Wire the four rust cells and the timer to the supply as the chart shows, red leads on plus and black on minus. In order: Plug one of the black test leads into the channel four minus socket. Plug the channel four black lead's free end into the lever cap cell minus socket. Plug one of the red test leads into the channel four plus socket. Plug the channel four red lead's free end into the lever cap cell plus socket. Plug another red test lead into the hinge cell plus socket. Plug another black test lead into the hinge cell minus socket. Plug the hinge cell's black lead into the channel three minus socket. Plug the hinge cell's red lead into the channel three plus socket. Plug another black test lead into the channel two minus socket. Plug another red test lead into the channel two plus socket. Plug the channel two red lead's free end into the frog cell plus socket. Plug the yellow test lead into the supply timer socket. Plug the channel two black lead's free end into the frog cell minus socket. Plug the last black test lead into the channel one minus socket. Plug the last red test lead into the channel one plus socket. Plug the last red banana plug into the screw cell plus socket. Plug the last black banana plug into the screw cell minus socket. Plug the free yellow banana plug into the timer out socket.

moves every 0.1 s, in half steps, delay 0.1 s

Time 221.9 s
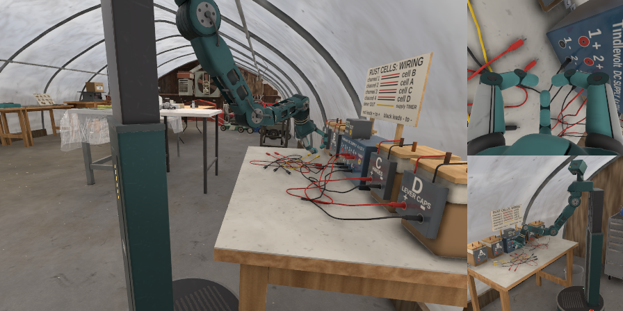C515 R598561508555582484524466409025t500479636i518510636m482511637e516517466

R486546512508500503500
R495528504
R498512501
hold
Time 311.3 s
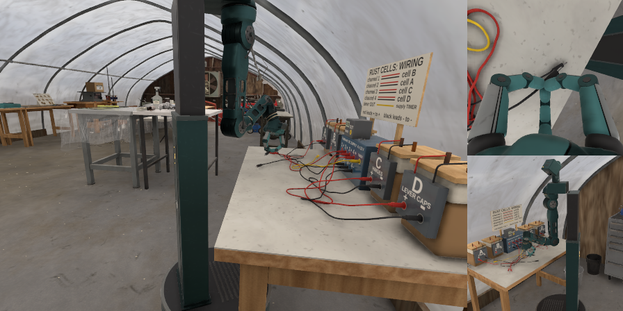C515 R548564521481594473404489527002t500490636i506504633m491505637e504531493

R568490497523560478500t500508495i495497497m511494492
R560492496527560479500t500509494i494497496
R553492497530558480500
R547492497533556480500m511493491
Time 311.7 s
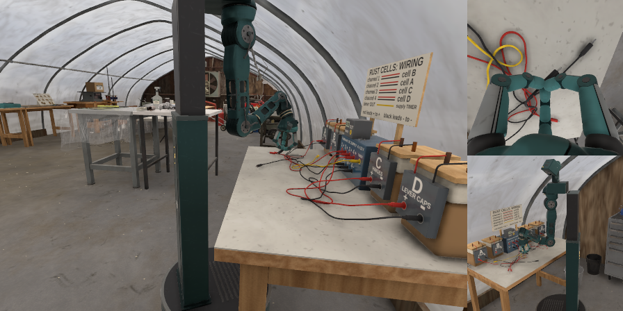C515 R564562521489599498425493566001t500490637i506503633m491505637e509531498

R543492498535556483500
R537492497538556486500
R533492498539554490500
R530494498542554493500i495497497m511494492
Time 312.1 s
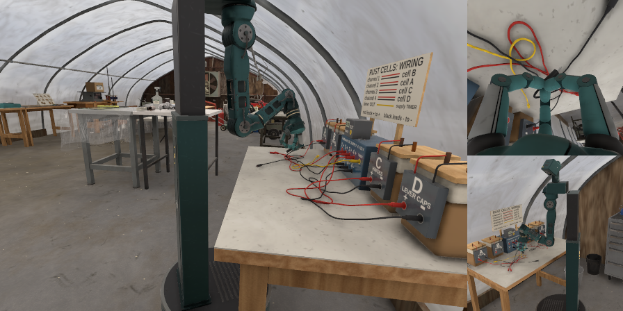C515 R574560521507596526458479588001t500490637i506503633m491505637e509531497

R527494498541554496500t500508495i496498498m510495493
R527492498541554499500i495497497m511494492
R524492498541554502500t500507495i497498498m509495493
R524494498542554506500
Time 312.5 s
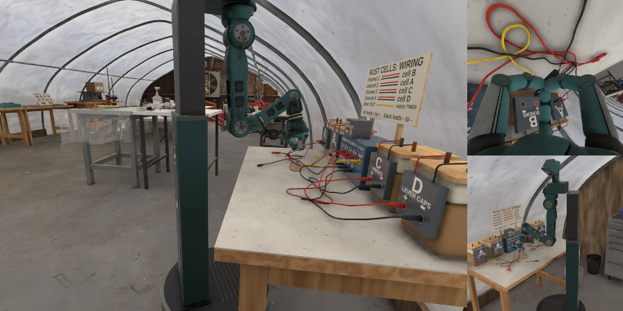C515 R581558522526583549494451587001t500490637i506503634m491505637e507531496

R524494498543554508500
R523492496542552509500
R522492495542552512500
R522492495541552515500
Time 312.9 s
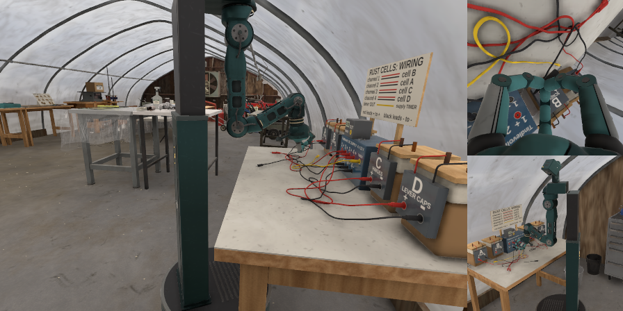C515 R587556522544567559529427562001t500490637i506503634m491505637e506531495

R523492493538554517500t500508495i496498497
R525492492538554520500i497498498
R525492492537552521500i496498497
R526492491535552523500t500509494i495497497m511494492
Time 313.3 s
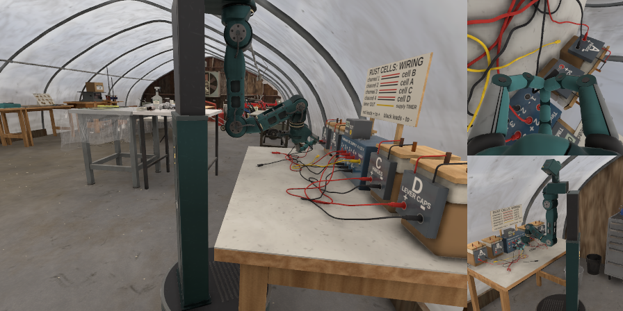C515 R592554520560556556557420519001t500490637i506503634m491505637e506531495

R528492489532554525500i494497496m512493491
R529492488529556528500t500510493i494496495m512493490
R531494487522556532500
R531500484516558534500
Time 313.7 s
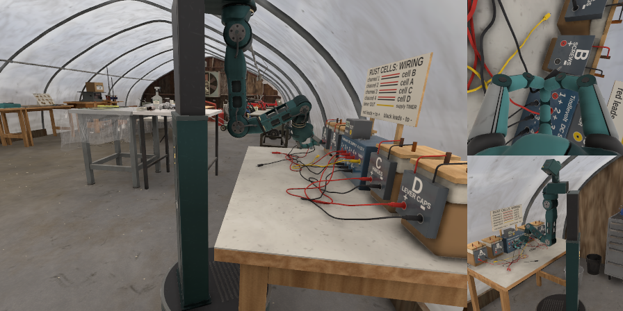C515 R599552518570557542570433474001t500490638i506503634m491505638e509531495

R531508484506560535500
R528516484499558533500t500509494i495497496m511494491
R518528484497562521500t500508494i496498497m510494492
R507540484495566507500t500508495m509495493
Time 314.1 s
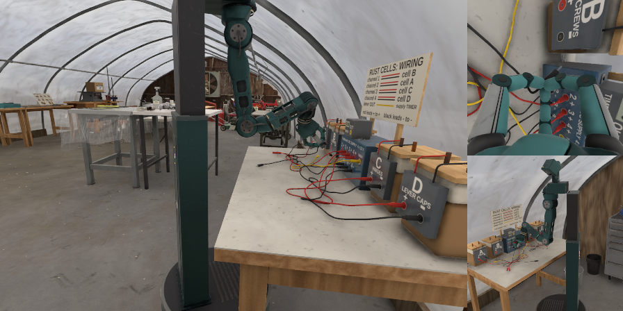C515 R605555513567573515565453440001t500490638i506503634m491505638e517530495

R495550485496566498500m510494492
R491554487497560497500t500509494i495497496m511494491
R508554488499536496500t500510493i494496495m512493490
R529548491500512497500i493496495
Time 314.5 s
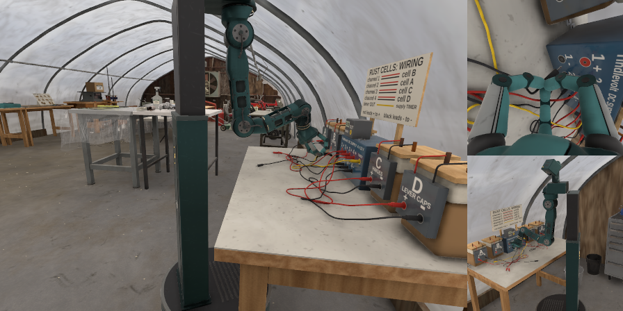C515 R606565509564575480530453417001t500491638i506503634m491505638e512531496

R530528495500502500500
R519508497
R507500499t500509494i495497496m511494491
Rt500508495i496498497m509495493
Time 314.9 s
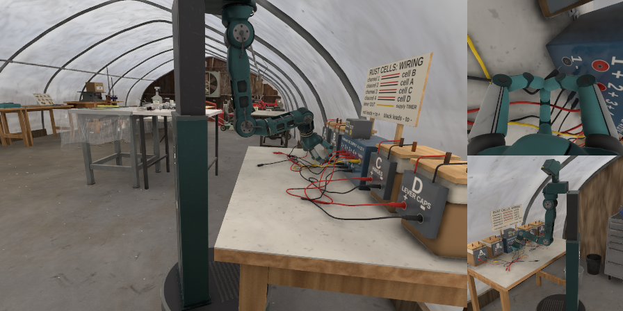C515 R611572508563574477525452416001t500491638i506503634m491505638e515530497

R500500500
hold
hold
hold
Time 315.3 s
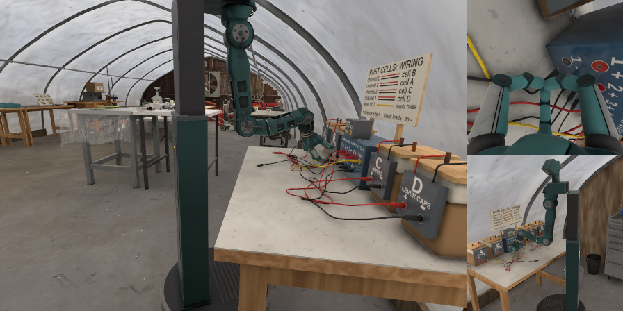C515 R611572508563574477525452416001t500491638i506503634m491505638e515530497

hold
R502498499
R510500497
R517502496
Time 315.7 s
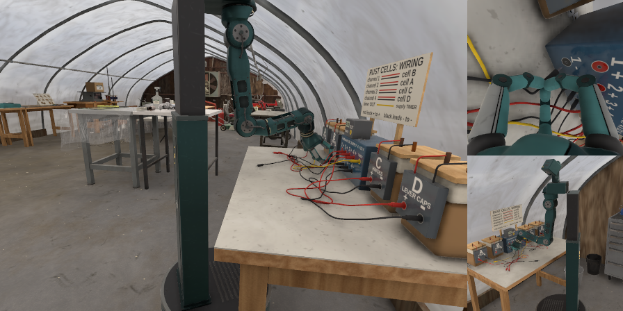C515 R611571508563574477525452416001t500491638i506503634m491505638e515530497

R517500496
R513498497
R512498498
R513494500
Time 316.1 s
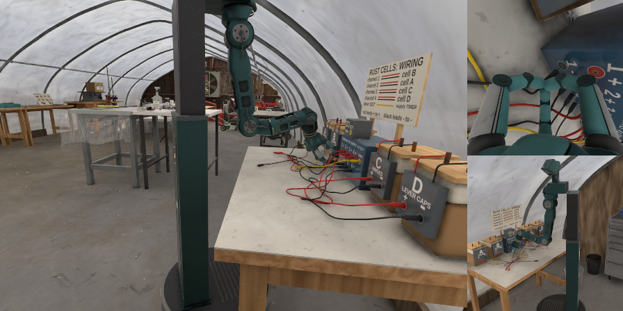C515 R615572507563574477525452416001t500491638i506503634m491505638e518530497

R514492501
R517492499t500509494i495497496m511494492
R520494499t500510493i494497495m512493491
R521498497i493496495m513493490
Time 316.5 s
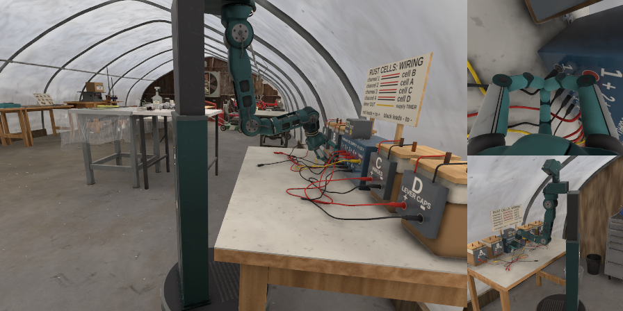C515 R617570507563574477525452416001t500491638i506503634m491505638e521530497

R524496498
R529496497i493496495
R533498496
R535498494
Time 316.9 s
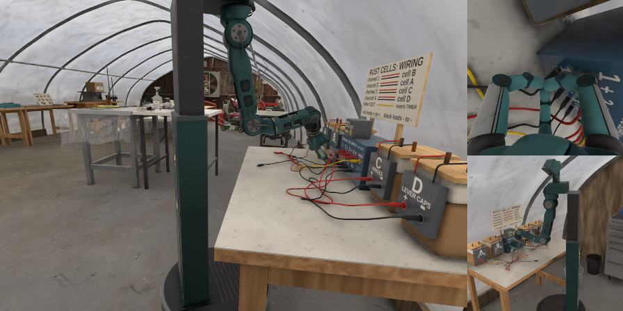C515 R618570507562575477526452416001t500490638i505503634m491505638e523529497

R532498494
R530498495
R523498496
R513498497
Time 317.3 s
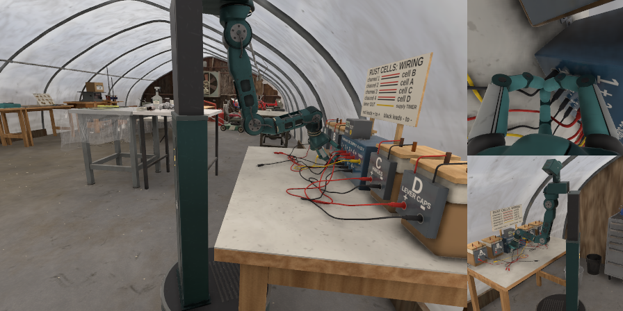C515 R619571507562575477526453416001t500490637i505503633m491505638e524529498

R504498499
R499498498
R497498500
hold
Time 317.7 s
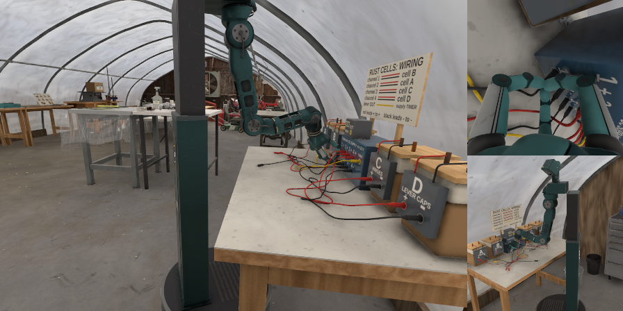C515 R619570507563574477525452416001t500490638i505503634m491505638e522529497

R499500498t500509494i495497496m511493491
Rt500508494i496498497m510494492
hold
hold
Rt500506495i498499498m508495493
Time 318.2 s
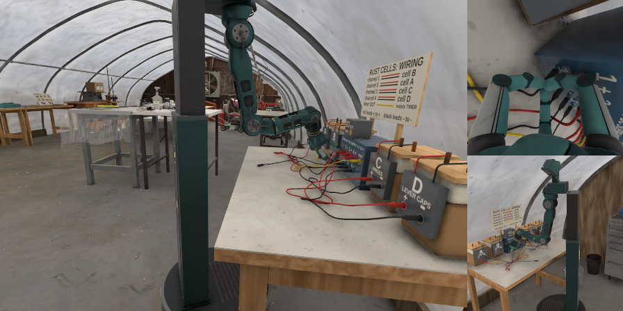C515 R618570507563574477525452416001t500490638i505503634m491505638e522529497

Rt500499497i503502500m501499496
Rt500492499i510506502m494504498
Rt500489500i512507502m491505499
Rt500489500m490506500
Rt500495500
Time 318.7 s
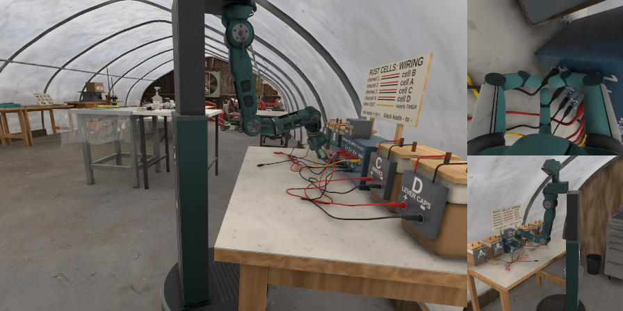C515 R618570507563574477525452416018t500482637i515508636m486508636e522529497

hold
Ri502501501
R495490504m499501501
R485474507i502501501
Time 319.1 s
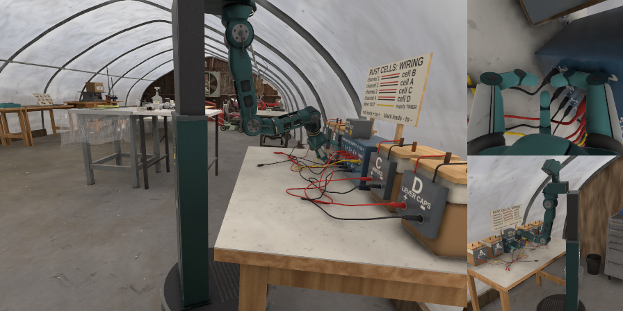C515 R618570507563574477525452416025t500479637i517510636m481511636e521529497

R467458517501502502500m500500501
R448444528501504502500m501499500
R433442541504508502500
R425448554505510503500
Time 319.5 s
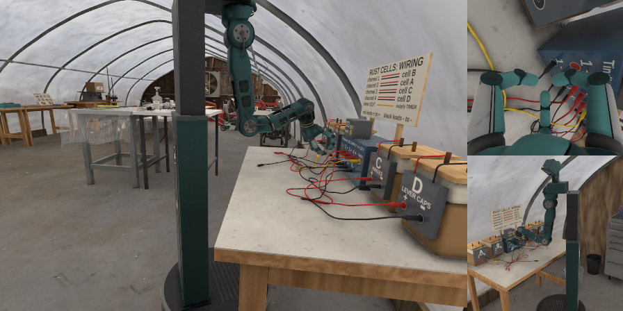C515 R609560512562575476524453415026t500479637i518511637m481511637e517530498

R425468566507510505500
R431492580507512505500
R439508589507514505500
R443516593510514505500
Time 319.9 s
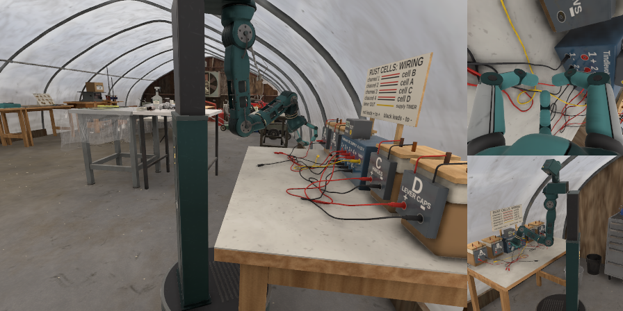C515 R595554525559577475518457411026t500479637i518511637m481511637e511531498

R443520593511514504500
R441520595511514504500
R442520592510514505500
R443520593510514505500
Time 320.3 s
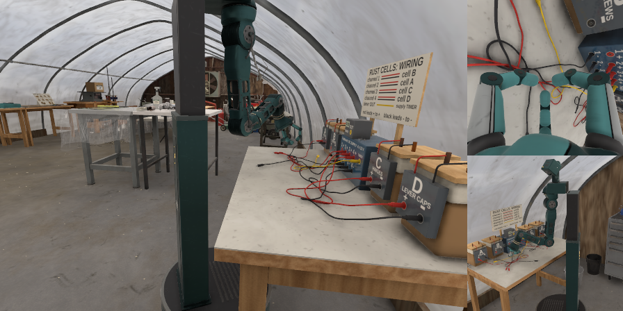C515 R580559548553581474508464407026t500479637i518511637m481511637e510531500

R443520593510512502500
R443520593510512502500
R445522586508510503500
R451524578507508502500
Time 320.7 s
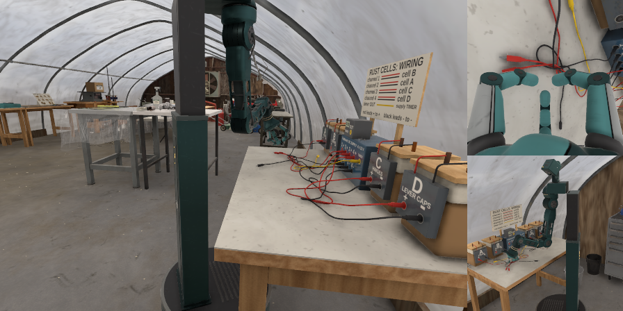C515 R567563569549583474499470404026t500479637i518511637m481511637e512530509

R462528561506504500500
R474530540504502502500
R486526520
R495516507
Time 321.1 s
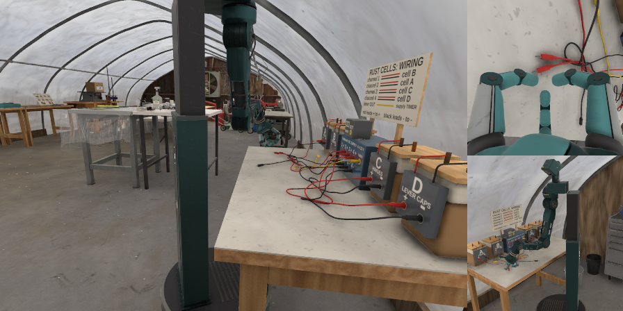C515 R560570581547584474496473404026t500479637i518511637m481511637e512528516

hold
hold
hold
R500490500
R500480500
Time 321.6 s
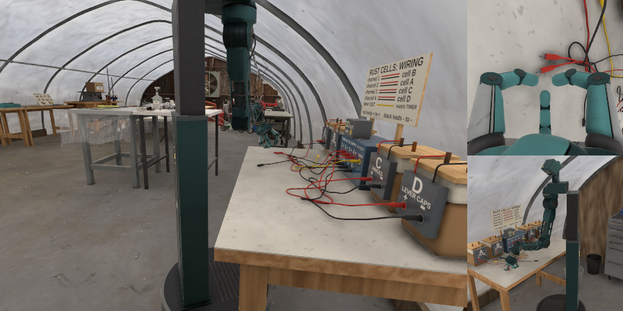C515 R560571581547585475496473404026t500479637i518511637m481511637e512528517

R500484500
hold
hold
hold
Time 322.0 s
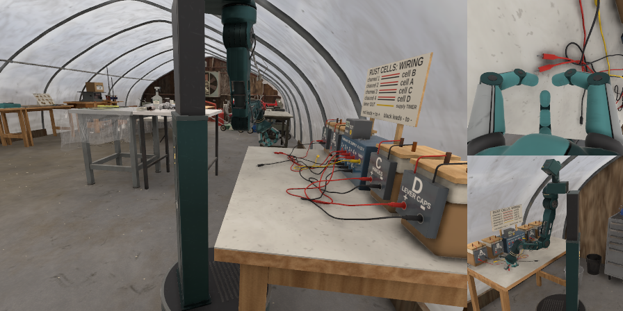C515 R560568581547585475497474404026t500479637i518511637m481511637e512528517

B496500500
B485500500
R499498498 B475500500
B474500500
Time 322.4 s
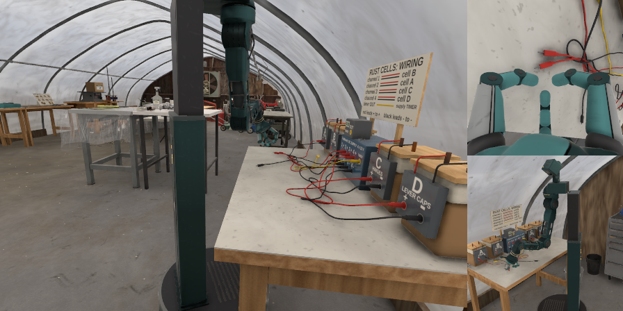C515 R557569580546585475497473404026t500479637i518511637m481511637e510528516

B484500500
hold
hold
hold
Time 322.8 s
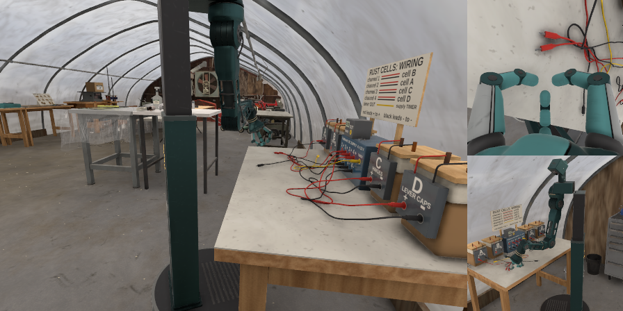C515 R549568578547584475496474404026t500479637i518511637m481511637e503528514

hold
hold
hold
hold
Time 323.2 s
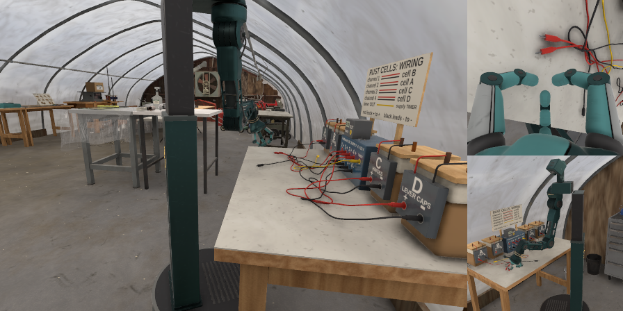C515 R550568578547585475496473404026t500479637i518511637m481511637e503528514

hold
hold
R509498495498488501500
R516496491496472501500
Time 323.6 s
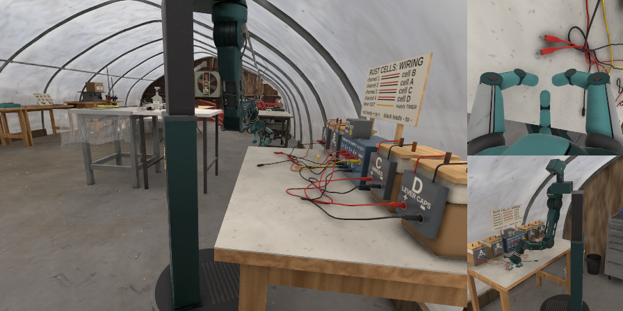C515 R551568578547585475498473404026t500479637i518511637m481511637e503528514

R525498489493458501500
R531500490490446501500
R532498491489440499500
R529498491489436499500
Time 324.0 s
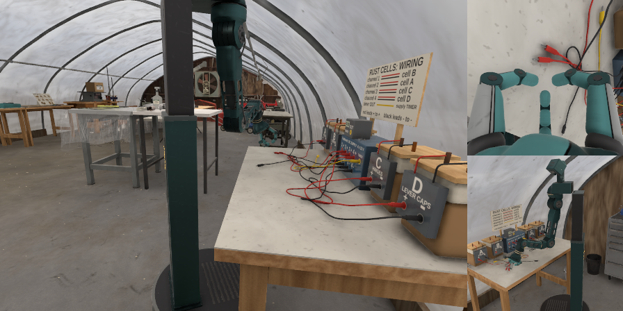C515 R557568576553584488531467411026t500479637i518511637m481511637e504529510

R526498491490434498500
R525498492490436495500
R523498493489436493500
R522498492491436492500
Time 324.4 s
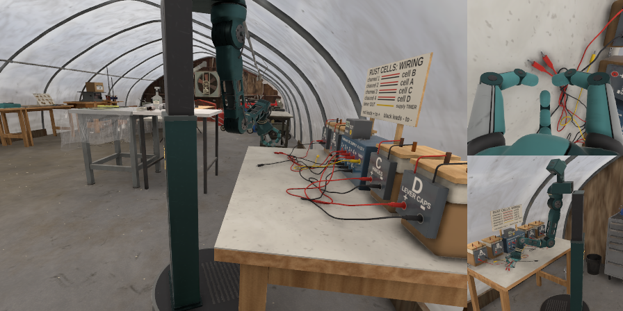C515 R562567575556582509568460439026t500479637i518511637m481511637e505529506

R522498492494436492500
R522500492492436491500
R520498493492436491500
R520498493494434490500
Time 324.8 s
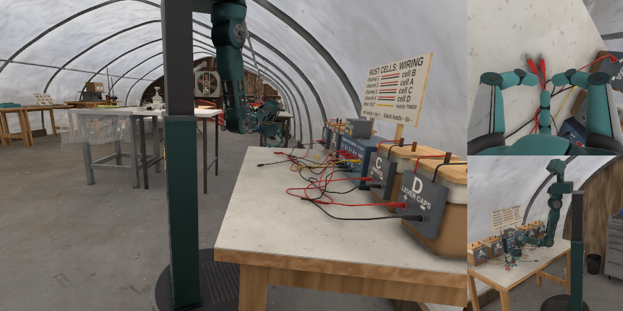C515 R567567574552580531586452480026t500479637i518511637m481511637e508529505

R522500492497434490500
R522500489498436488500
R524500488500438484500
R525502486503438482500
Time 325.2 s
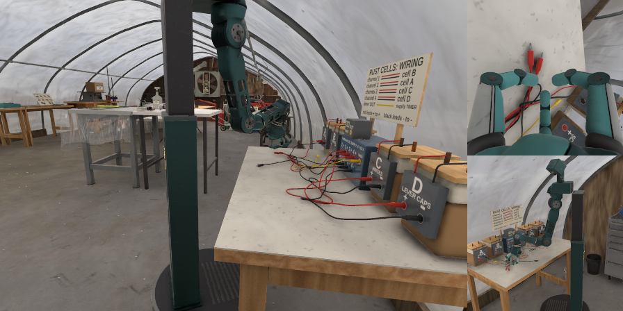C515 R571567572537576552580445523026t500479637i518511637m481511637e513528506

R525504486504442483500
R525506486502448487500
R522514489499460496500
R515518493497474500500
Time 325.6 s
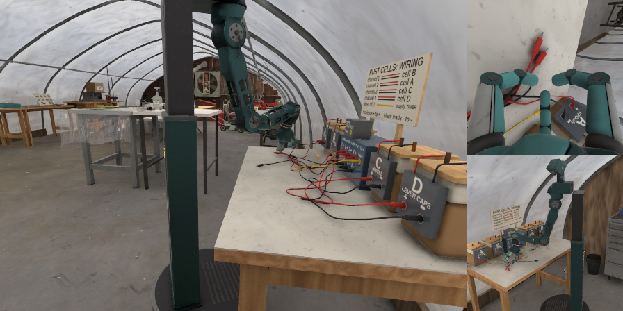C515 R576568569520572567558437551026t500479637i518511637m481511637e518527506

R507516496497488503500
R502508499
R500502500
hold
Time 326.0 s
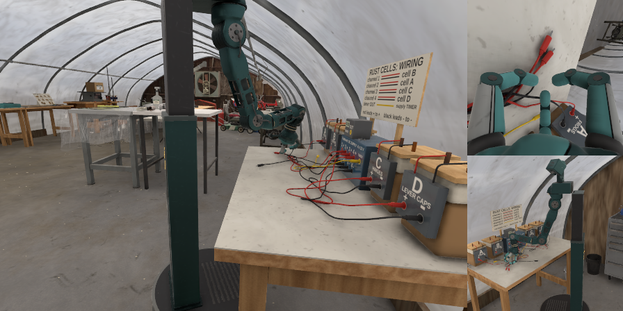C515 R578571568513573567555438557026t500479637i518511637m481511637e523525507

hold
R497512524493500511500
R495526546490500522500
R496526551488500526500
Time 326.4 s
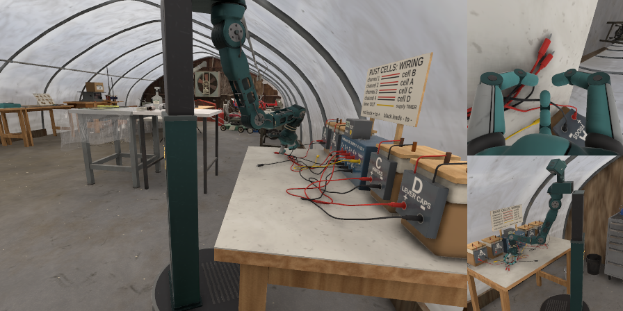C515 R577573572509576565558443558026t500479637i518511637m481511637e525524509

R497522539485498526500
R498518523484494527500
R500516506484492527500
R500514500484492524500
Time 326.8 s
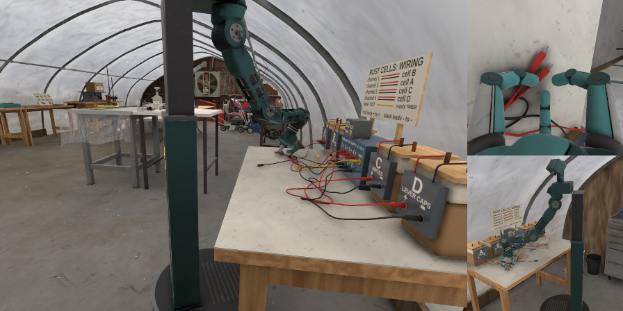C515 R576578579491582556566463565026t500480636i518511637m481511637e537515520

R499516498487494516500
R499518498t500499502i498499500m502499500
R497516500t500497503i496497500m505497500
Rm504498500
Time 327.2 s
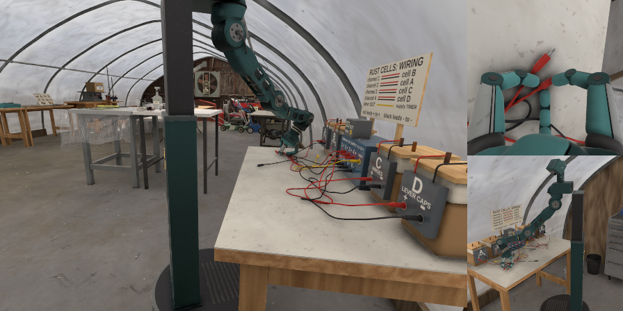C515 R576580578482585550566474570024t500480636i518510637m483510636e547505527

Ri496497500m504498500
Ri495497500m504498500
R497510500m504498500
Ri495497499m504498500
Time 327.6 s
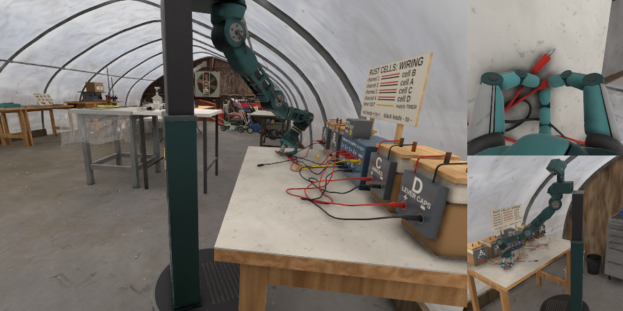C515 R576580578482585549566474570016t500481635i512507637m487508636e547505527

Rt500501501i498499499m501499499
Rt500503499i495497497m504497497
Rt500504499
R497508500
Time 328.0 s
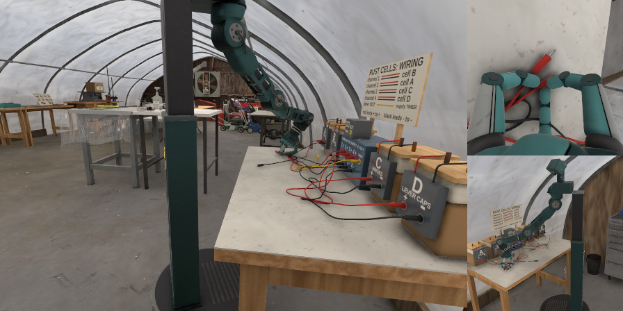C515 R576580578482585549566474570013t500482635i510506635m488507636e547505527

R496500501505502493500m504498497
R496488501511506485500i497498499m504498497
R497486500511506488500t500502500i497498499m505497497
Ri497498499
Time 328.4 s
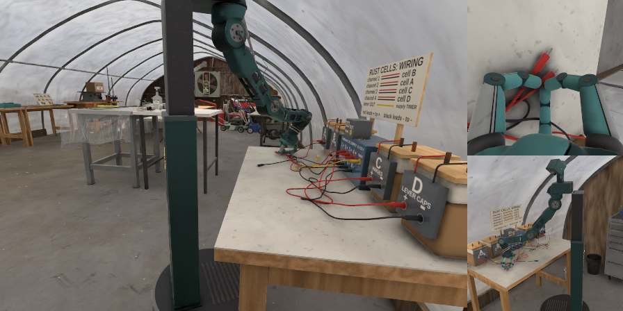C515 R576578579488584554566466567006t500484635i507504633m491505634e542511524

Rt500504499i497498499m504497499
hold
R503500503500504500500
R508500512500516503500i498499499
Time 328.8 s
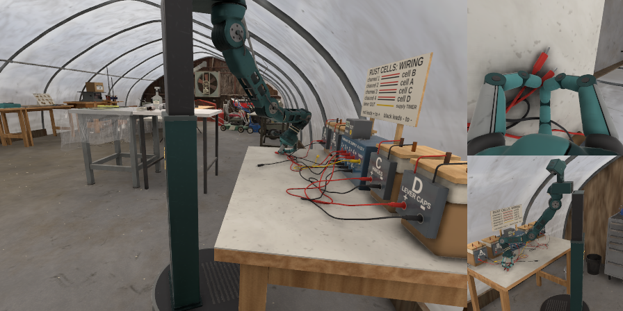C515 R576578579490583555567465566005t500484636i505503634m492505635e540512522

R513502521498528507500
R518504527498536507500
R520504530499538508500
R517506530499538508500
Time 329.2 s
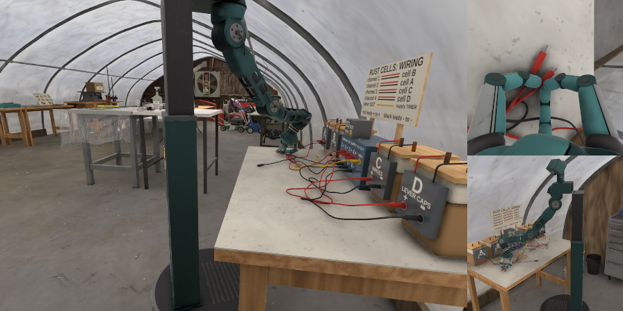C515 R579579583498583555581469550005t500484636i505503634m492505635e542511524

R516504525498534507500
R509502513498520504500
Rt500505497i497498498m505497497
Ri496497498m506497497
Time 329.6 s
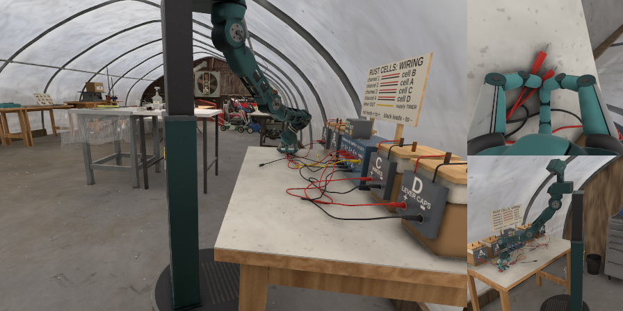C515 R582579588505584554591473533004t500484636i505503634m492505635e543508526

Rt500506497i495497497m506496496
R501496502
R504484505500504500500m507496496
R508474506500514500500t500506496i495497497
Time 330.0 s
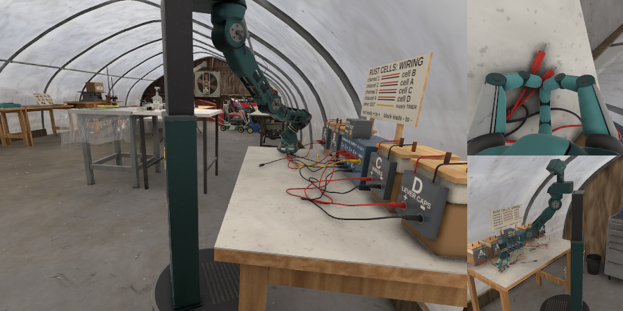C515 R583578588505584554591473533004t500485637i505503634m492505635e543508526

R514478507500530500500
R518490509500542500500
R518496511502548499500
R518500511502550499500
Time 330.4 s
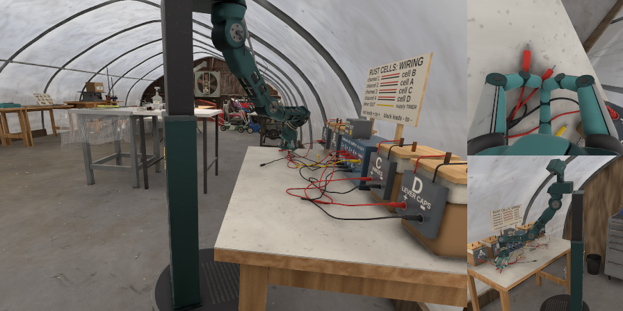C515 R586575589519584551596473509002t500487635i505503635m492504635e540512524

R518504511500550500500t500502499m506496496
R519510513500546500500t500503499i494497496m507496495
R514514507502528499500t500502503i497498502m504498501
R506508500502508499500t500503502i497498501
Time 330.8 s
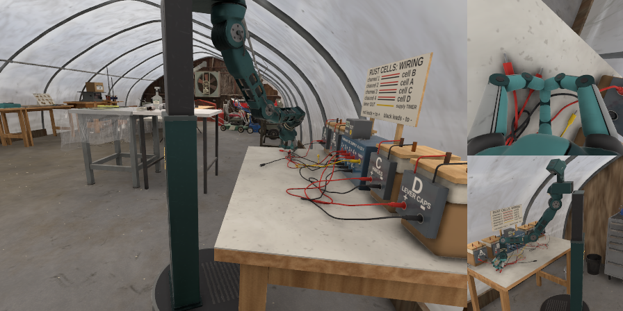C515 R591576592535584541593473476000t500490634i505503635m492504636e536515523

Rt500503502i496498501
Rt500505499m506496498
R500500500500500500500t500498499i505503498m498501498
Rt500492498i510506497m493504497
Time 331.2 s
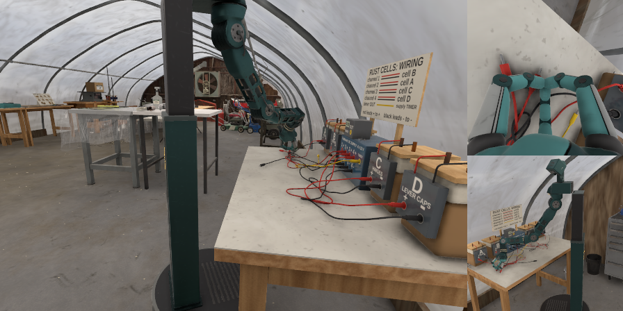C515 R591577592536584541593473474000t500491638i505503639m493504640e535515523

Rt500488500i512507498m489506497
Rt500491500
Rt500495500
hold
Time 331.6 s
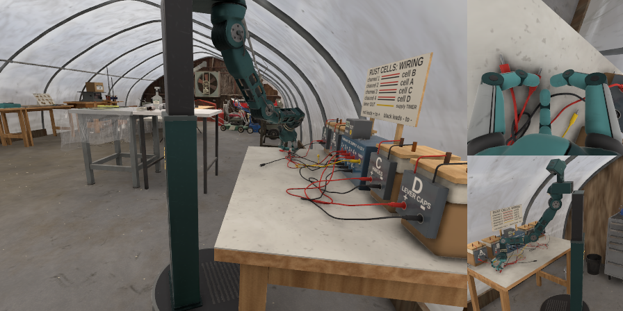C515 R591577592536584541593473474022t500480637i517510637m483510636e535515523

hold
hold
R499494498500498500500
R497480490500492500500
R493470480500482500500
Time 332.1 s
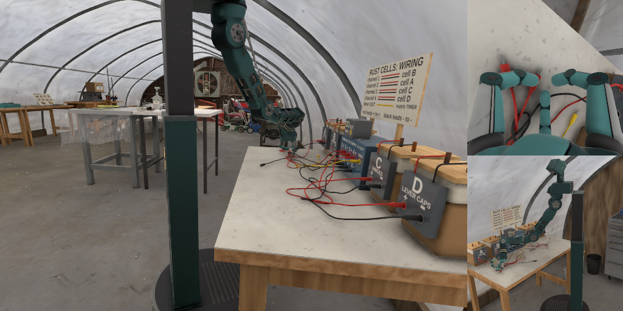C515 R591576592536584541593473475025t500479636i518510637m482510636e535515523

R488470468498466501500
R486474462498454501500
R486478459498452501500
R486490462498458501500
